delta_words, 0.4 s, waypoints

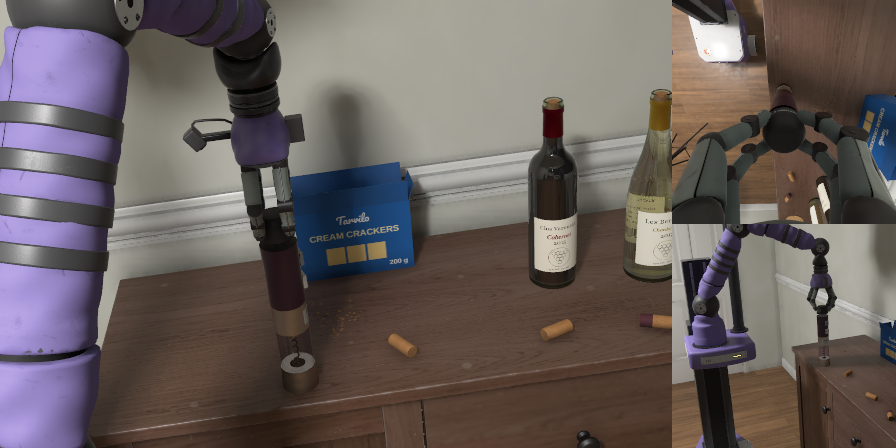R -133 478 950, 0 100 0, -9 0 100, 27, tips 19 -21 145, 18 22 145, -18 22 146, -18 -22 145. Camera 735, -5 46 89, 99 11 0

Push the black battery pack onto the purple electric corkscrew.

R down 16 tipaway 0 close 14t499530485i502456473m502456473r502543474
